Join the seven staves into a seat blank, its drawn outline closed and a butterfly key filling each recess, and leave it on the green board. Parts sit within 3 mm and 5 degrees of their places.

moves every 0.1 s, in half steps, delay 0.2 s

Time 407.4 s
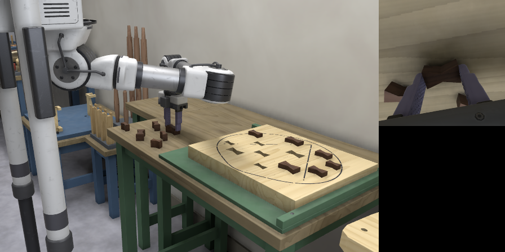C518 R483618581501600500566499425049e513557496

R517416484
R534414467
R558444444498502502500e505482434
R577480426
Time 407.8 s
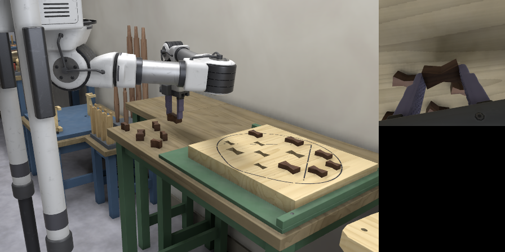C518 R485603579501600501566500425049e514551495

R586498418500504500500
R588500417
R588500417500504500500
R588500417
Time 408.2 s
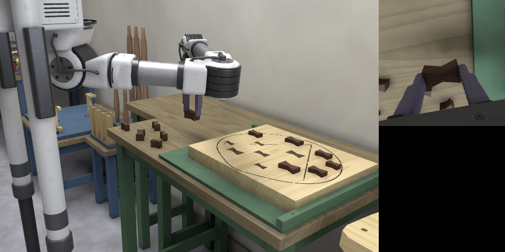C518 R502599563501600500565500424049e514549476

R588500417498502500500
R588500417498504498500
R586500418e478500441
R586500418500502498500e477506445
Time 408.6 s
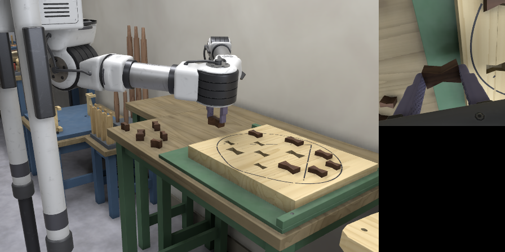C518 R522599545500600500563500422049e511548457

R588500417500504500500
R588500417
R588500419500502498500
R588500419500504498500
